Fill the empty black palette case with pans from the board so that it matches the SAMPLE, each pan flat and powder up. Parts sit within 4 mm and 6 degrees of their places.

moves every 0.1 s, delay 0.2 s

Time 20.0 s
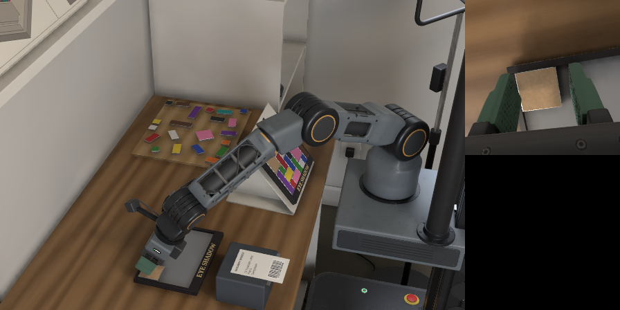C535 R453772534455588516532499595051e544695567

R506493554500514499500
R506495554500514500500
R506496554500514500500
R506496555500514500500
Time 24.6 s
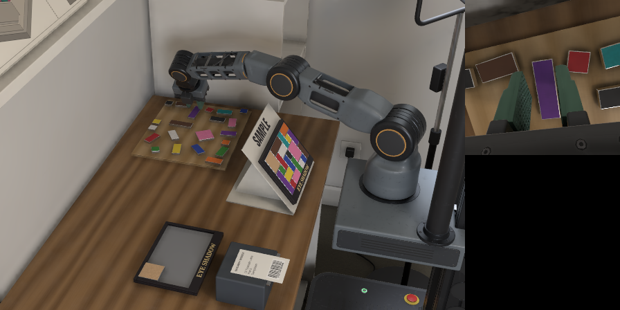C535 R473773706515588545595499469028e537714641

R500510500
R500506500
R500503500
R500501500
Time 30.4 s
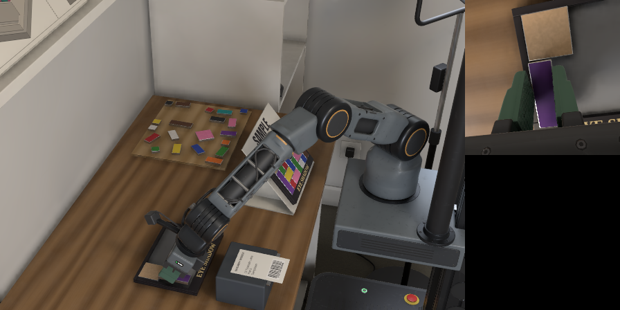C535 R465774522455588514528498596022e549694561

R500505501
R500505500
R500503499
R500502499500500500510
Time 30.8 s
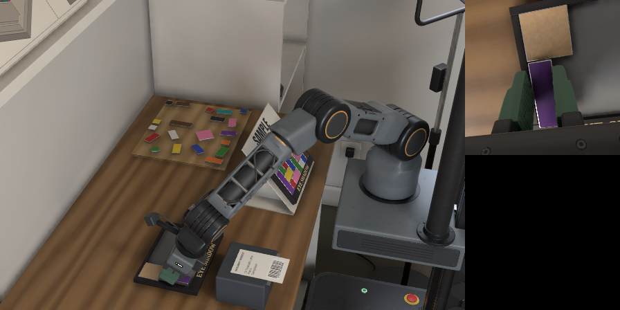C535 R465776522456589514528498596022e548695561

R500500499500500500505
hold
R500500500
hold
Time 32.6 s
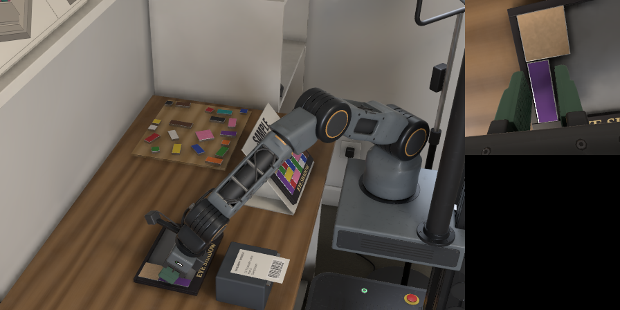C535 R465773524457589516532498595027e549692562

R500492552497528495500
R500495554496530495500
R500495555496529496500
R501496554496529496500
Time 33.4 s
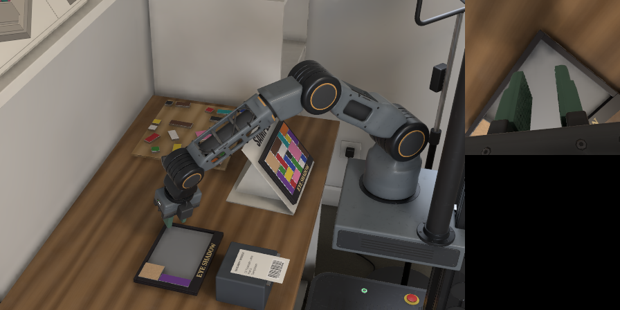C535 R465768567487595528590500543027e544685581

R499498552494529499500
R499499552494529500500
R499499552494529501500
R499499552495529501500
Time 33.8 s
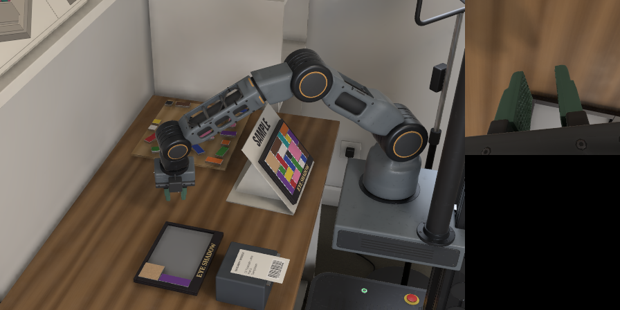C535 R465767589500597523600500500027e542685593

R498500552495529502500
R498501552495529503500
R498500552495529503500
R498501552495529503500
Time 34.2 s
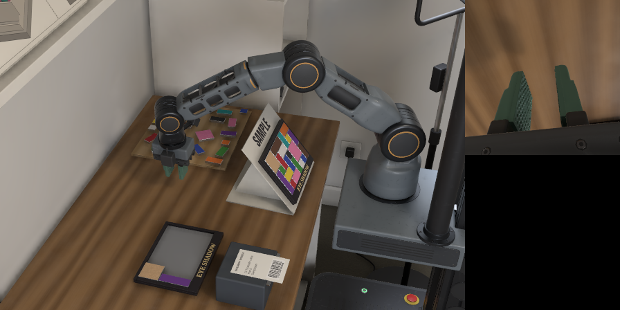C535 R464767612506599513591500458027e540685605

R497501552495529504500
R497501552496529505500
R498502552497529506500
R497503552497529506500
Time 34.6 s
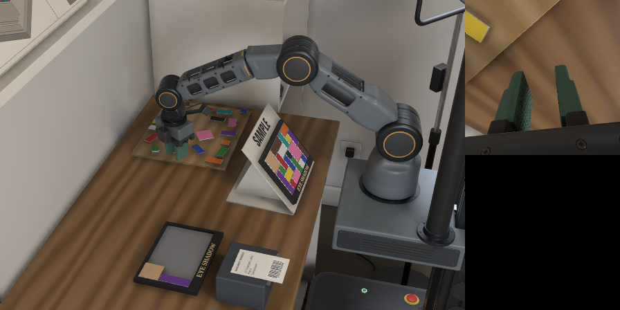C535 R463767634504600503564500423027e539689617

R497502553498529506500
R497503554498529506500
R497504553499529506500
R497505551500528506500
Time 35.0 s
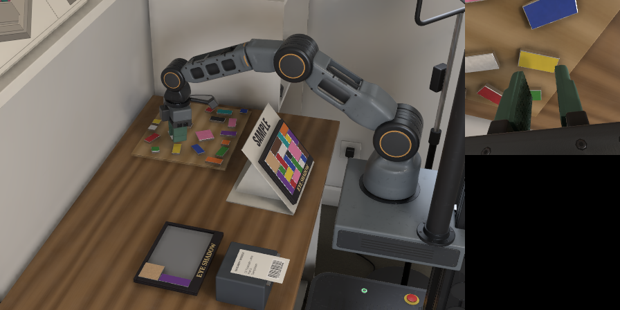C535 R462769657496600499526501403027e540694628

R497506547500525505500
R497507540500522505500
R498508533501518504500
R499508522501512503500
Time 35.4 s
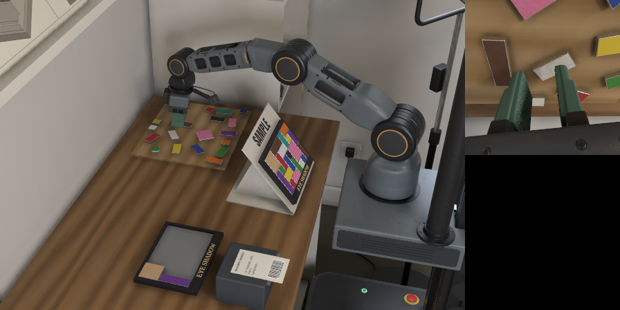C535 R461771678488599502486500401027e539703638

R499508513501507502500
R499505506
hold
hold
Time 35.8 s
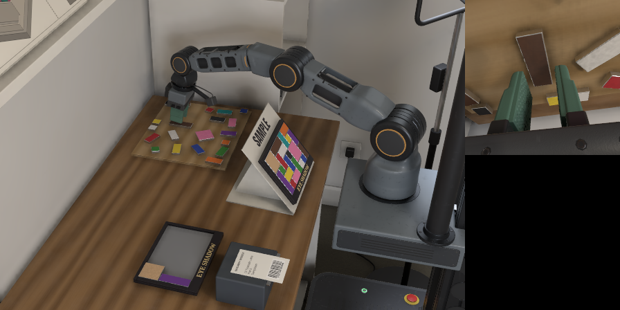C535 R460775686485599505470500405027e539708641

hold
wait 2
R499500500
hold
hold
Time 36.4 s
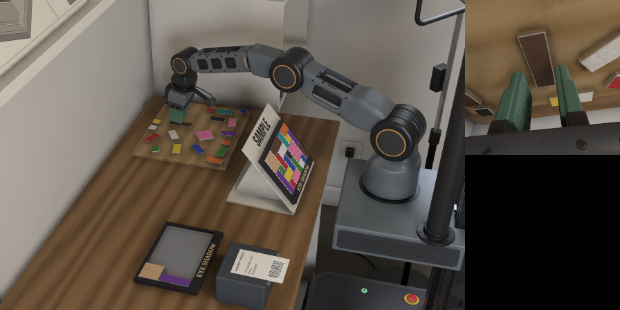C535 R460775686484599505470500405027e539708641

hold
R500503500
R501507500500499500500
R501510500
R501509500
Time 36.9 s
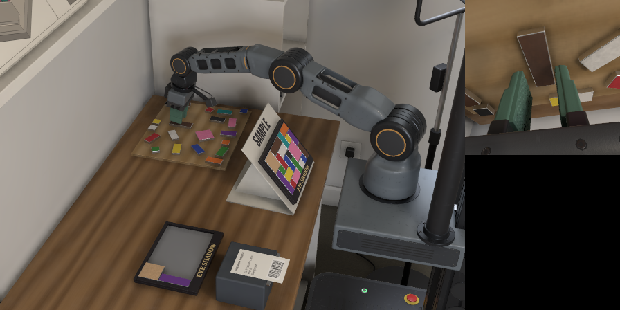C535 R460776686484599505470500405027e539709641

R500506500
R500503500
hold
R500501500500500500473
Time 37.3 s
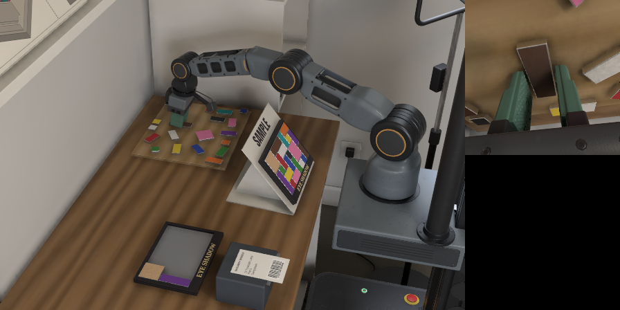C535 R460779686484599505471500404027e539710641

hold
hold
hold
hold
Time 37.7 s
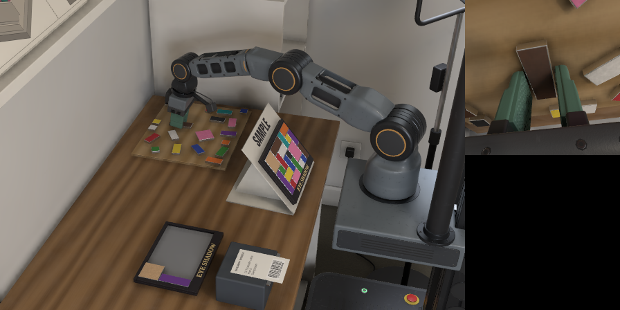C535 R460779686484599505471500404024e539710641

hold
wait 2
R500493498500499500500
R500487493500498500500
R499485480500494500500
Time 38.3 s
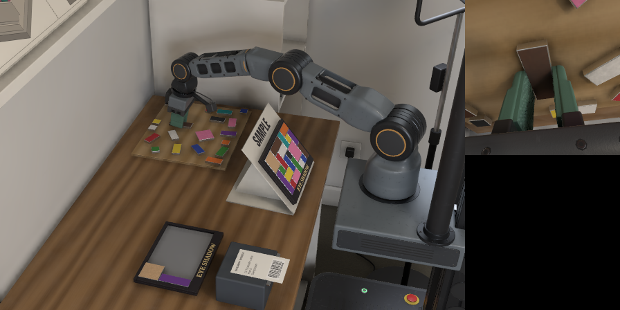C535 R460778686484599505471500404022e539709641

R499487468500490500500
R499488456500486499500
R498490449500484499500
R498493446500483500500
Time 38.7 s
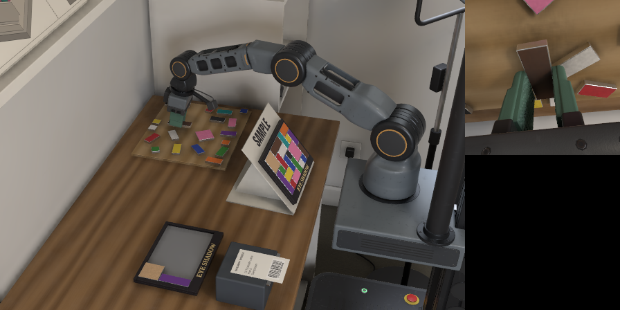C535 R460772673484599503485501401022e540698634

R498494444499483500500
R498495444499483500500
R498496445500483500500
R499497445500483500500
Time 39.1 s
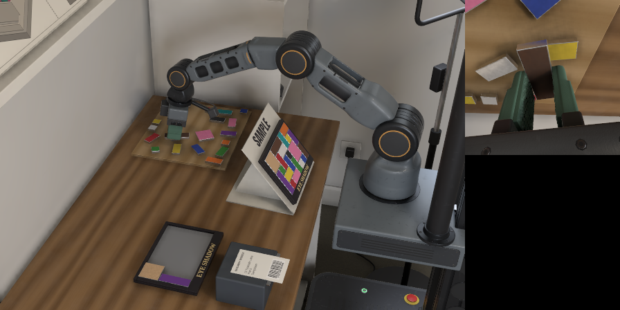C535 R459770650484599499510500400022e541689624

R499498445499483500500
R498498445499483500500
R498499445500483500500
R498499445500482500500
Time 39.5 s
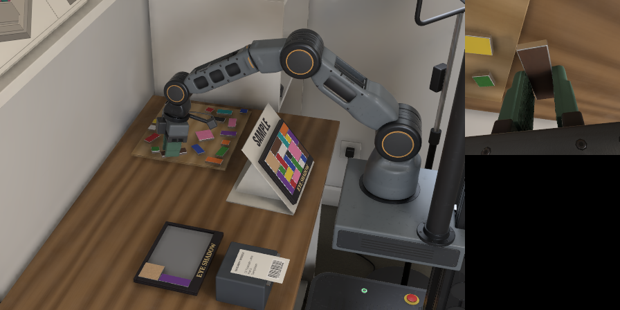C535 R458769626485599494534500406022e542684614

R499500445500482499500
R498500445500483500500
R498500444499483500500
R499501445499483500500
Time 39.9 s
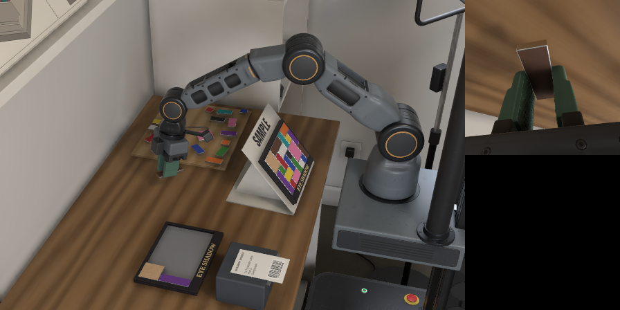C535 R458768603487599491557500418022e542684604

R499501446500483500500
R498501445500483500500
R498502445499483500500
R499504446499483500500
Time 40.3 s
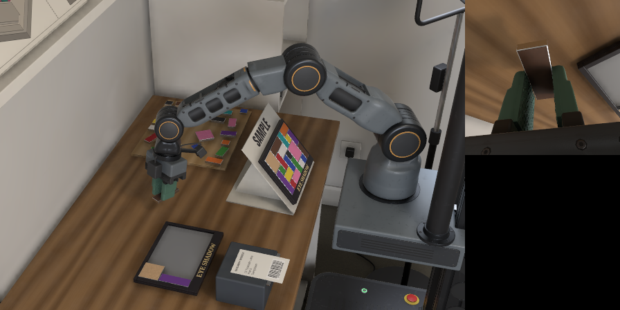C535 R457769579490599488576500435022e540686594

R499504446500483500500
R499505448500484500500
R499507452499485500500
R499508460499487500500
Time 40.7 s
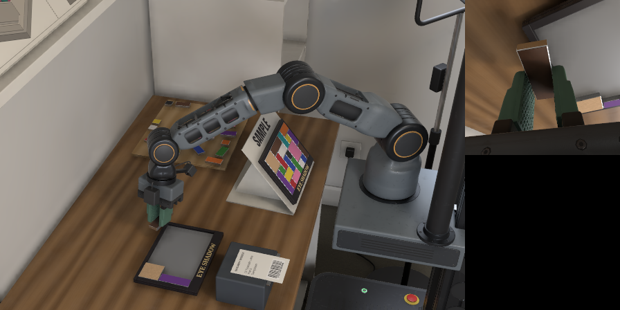C535 R457771556493599486590500456022e538693584

R499508468500490500500
R499508479500494501500
R500508488499496501500
R500505495499498500500
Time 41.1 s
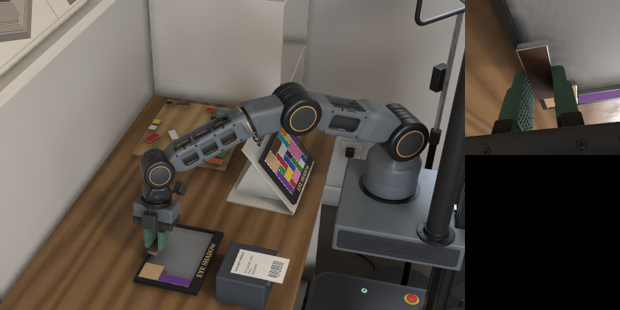C535 R456774542496599485596500471022e535702577

hold
hold
hold
hold
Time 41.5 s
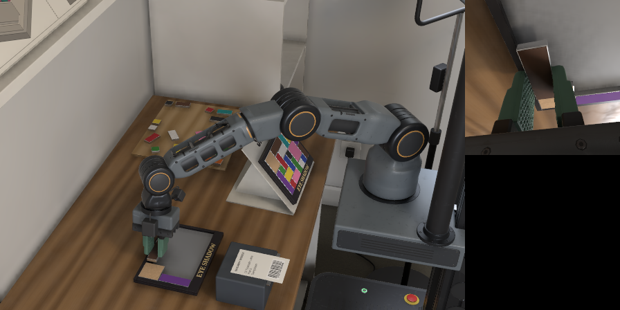C535 R456776541496599484596499472022e535703577

hold
R500500501
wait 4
R500502501
R499504500501500500500
R498505500
R498504499
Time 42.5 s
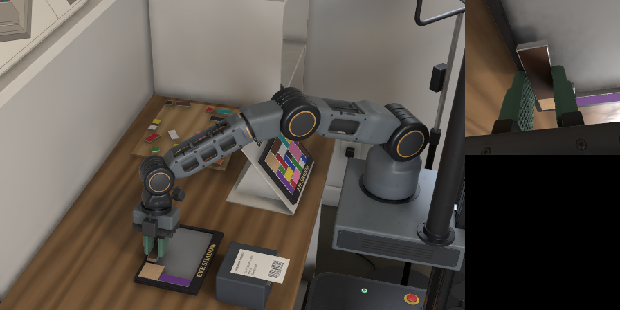C535 R456777541496599484596500472022e535704577

R499502500
R499501500500500500510
R500501500500500500505
hold
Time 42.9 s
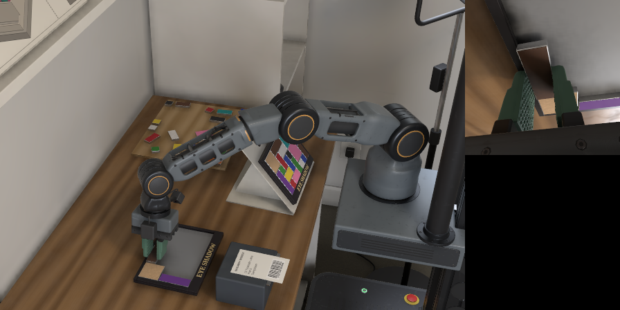C535 R455778541496599484596500472022e534705576

hold
hold
hold
hold
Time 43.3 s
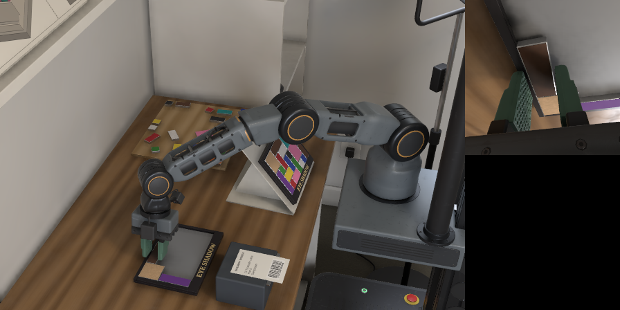C535 R455778541496599484596500472027e534705576

hold
R499493503
R499486507499502500500
R498483519499506501500
R497485531499509501500
R495487543499512500500
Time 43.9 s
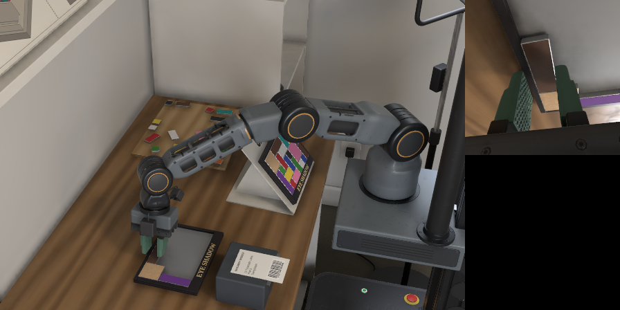C535 R455774543495599484595500470027e535701579

R494489551499515500500
R494492555499516501500
R494494555499516501500
R494495555499516500500
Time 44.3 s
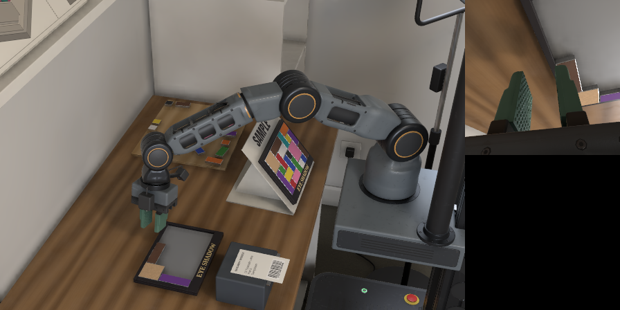C535 R453769562491598484588500452027e537693589

R494496555499516501500
R493497556499516501500
R493498555499516501500
R494500555499516501500
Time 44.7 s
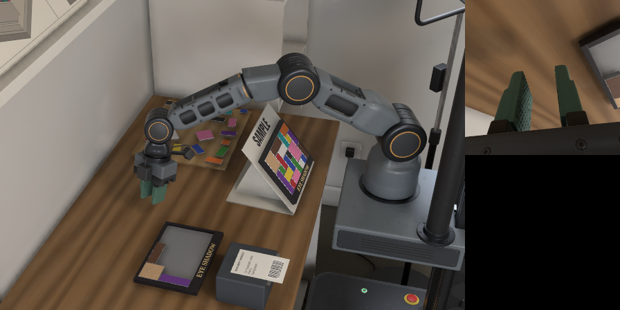C535 R450767586486598484574500433027e537690599

R494500556499516501500
R494501556500516501500
R494502555500516501500
R494502555500516502500
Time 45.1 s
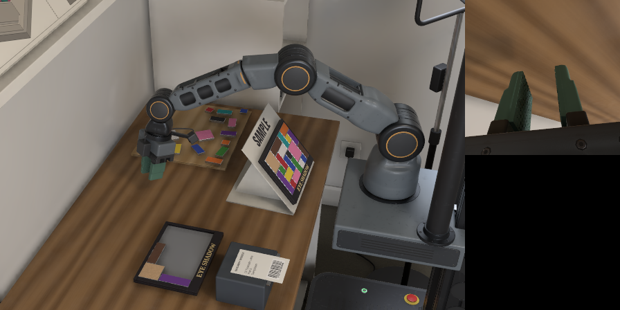C535 R447767609481597487556499417027e537691609

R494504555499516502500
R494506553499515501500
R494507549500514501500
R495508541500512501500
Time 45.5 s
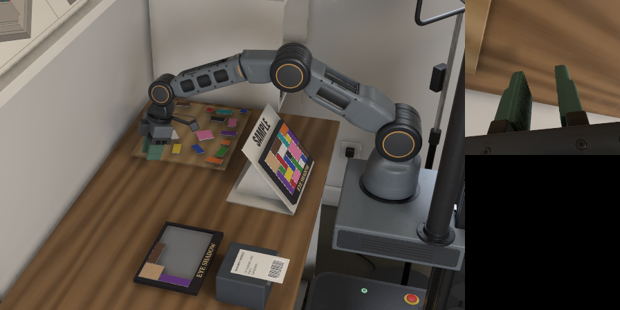C535 R445768633477597491535499406027e535697619

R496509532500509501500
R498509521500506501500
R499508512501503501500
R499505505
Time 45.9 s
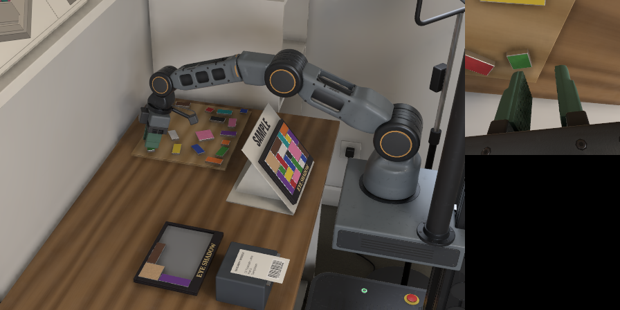C535 R443772649474596494520499402027e534704626

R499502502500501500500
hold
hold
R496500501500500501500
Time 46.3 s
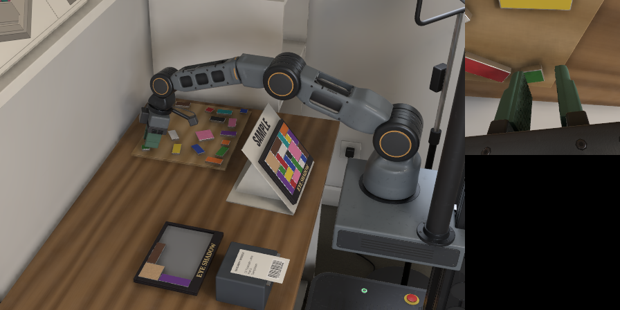C535 R443774651474596495517500402027e534706626

R491500502500500503500
R487500503499500505500
R486499504499501506500
R488499504499501504500
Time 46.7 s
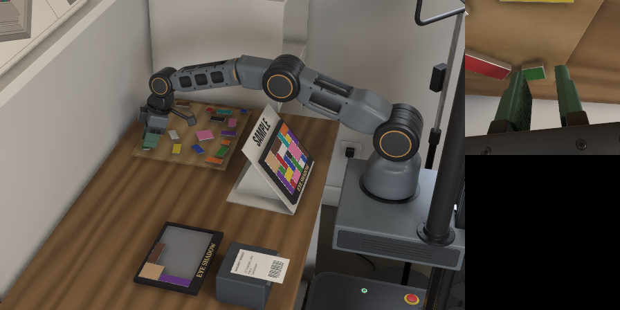C535 R440774652471596495517500401027e533709627

R490499503500501503500
hold
R498500500
hold
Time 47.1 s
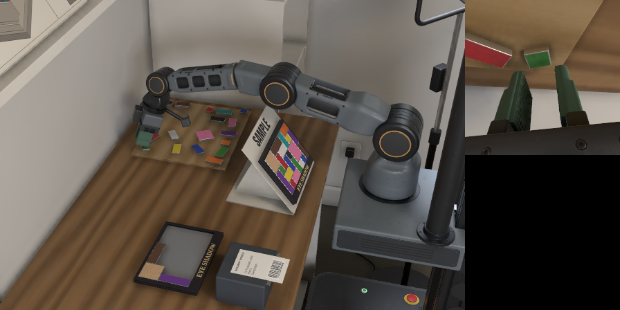C535 R435774653466594495516500401027e531714627

hold
R500504500500499500500
R500508500
R500510501
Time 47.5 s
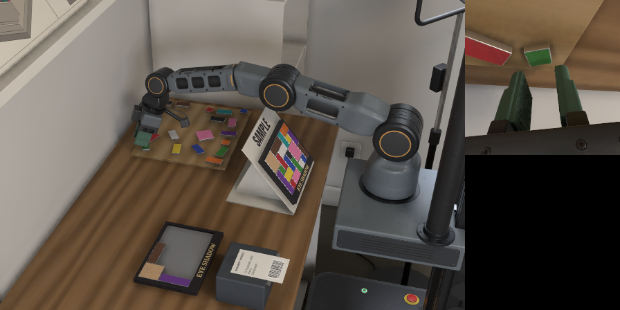C535 R435774653465594495516500401027e531714627

R500509500
R500506500
R500503500
hold
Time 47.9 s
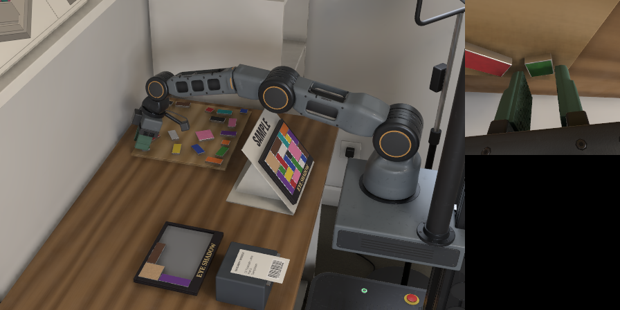C535 R435778653466594494517500401027e531716628

R500501500499500500473
R500500500
R500500500500500500500
hold
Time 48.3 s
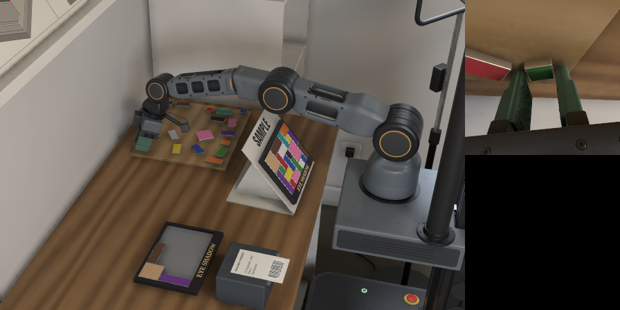C535 R435778653466594494517499401027e531717628

hold
hold
R501494498
R502487494500498500500
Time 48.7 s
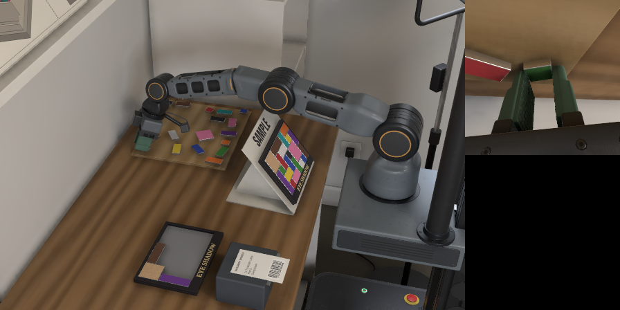C535 R435778653466594494517500401022e531717628

R504484482500495500500
R506486470500493500500
R509488458500490500500
R511490451500488500500
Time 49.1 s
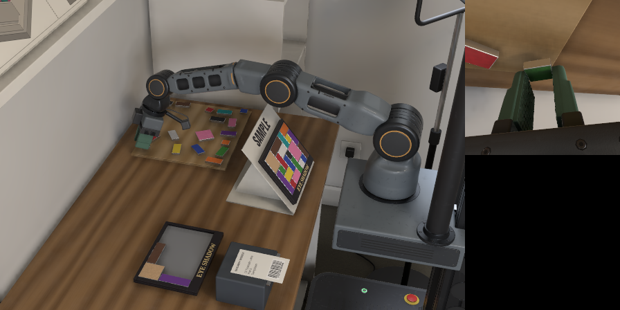C535 R437773646466594492523500403022e532707625

R512493447500487499500
R511494446500486499500
R511495447500486500500
R512496447500487500500
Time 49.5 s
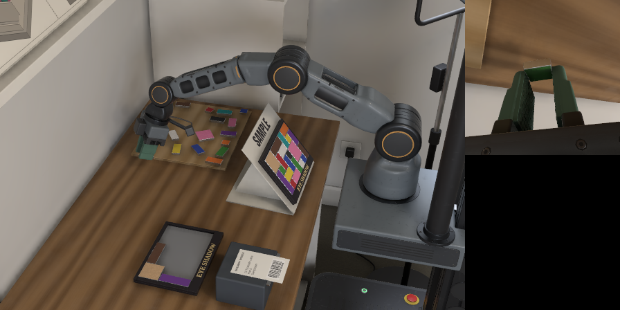C535 R441769624468594486541500409022e536694615

R512497447499487500500
R511498447499486499500
R511498447500486499500
R512499447500487500500
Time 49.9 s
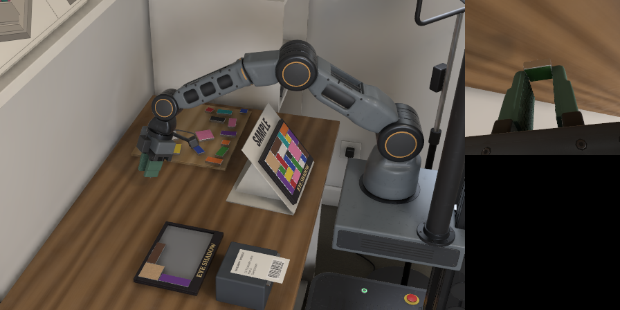C535 R446768602472594479558500419022e539688606

R512499447500487500500
R512500447500487500500
R512501447499486500500
R512501447499486500500
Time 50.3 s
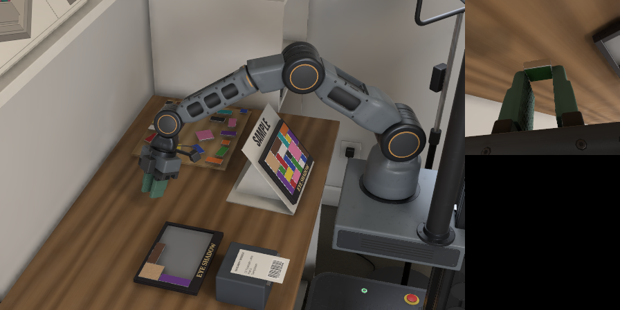C535 R451768579477594475573500431022e540685597

R511501447500487500500
R512502447500487500500
R512504447499487500500
R512505448499487500500
